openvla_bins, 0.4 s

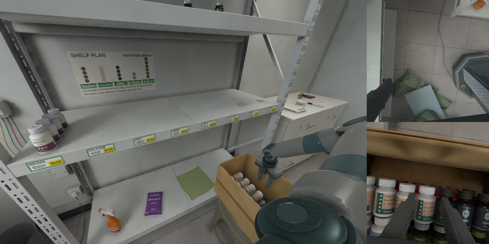R 492 373 823, 13 85 51, 42 42 -80, 45. L -711 48 -89, 0 89 46, 76 -30 57, 128. Base. Head -40 28. Camera 1107, 0 -89 -46

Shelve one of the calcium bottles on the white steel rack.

131 166 150 128 128 128 90 128 128 128 128 128 128 255 128 128 128 128 128
